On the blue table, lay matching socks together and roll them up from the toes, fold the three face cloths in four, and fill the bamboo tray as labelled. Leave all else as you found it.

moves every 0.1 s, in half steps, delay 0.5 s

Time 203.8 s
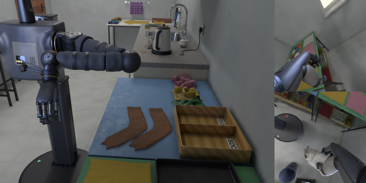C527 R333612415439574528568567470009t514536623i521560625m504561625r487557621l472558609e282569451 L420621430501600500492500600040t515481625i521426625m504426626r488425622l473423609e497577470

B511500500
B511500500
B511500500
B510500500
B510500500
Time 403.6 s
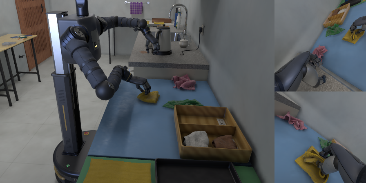C527 R520663574537593499592464488005t517542622i520562625m504561625r488556621l472558609e466624497 L533619659499600500422499562036t514479624i521428625m504428625r487427622l472425609e460576732

hold
hold
R497506499501500506500
R497506499502500513500t500509497i500490497m500495498r500501500l500501500
R496504500502500517500t499498500i500497499m500500499r499506501l500506500
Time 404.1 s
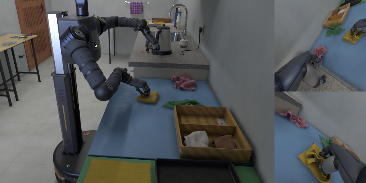C527 R519666574535594499593465488005t517542622i520562625m504561625r488556621l472558609e465625497 L533619659499600500422499562036t514479624i521428625m504428625r487427622l472425609e460576732

R496504500502500517500t499490502i500501500m500503500r500508500l500508500
R496506500502500517500t498483502i500507500m500508500r500513500l500510500
R496504500502500517500t499487502i500503500m500504500r500508500l500506500e510490497
R496502500502500517500t499487501i500509500m500510500r500513500l500509500
R497502499503500514500t500493500i501508499m500508500r500510500l500507500
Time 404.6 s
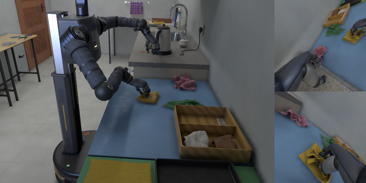C527 R519666574529596500595471487006t516541622i521562625m504561625r488557621l472559609e466624497 L533619659499600500422499562036t514479624i521428625m504428625r487427622l472425609e460576732

R497504499501500511500t500496500i501508499m500508500r500509500
R499502498500500504500r500505500
Rr500502500
Ri500501501m500501501r500500501
Ri500500501m500500501r500498500
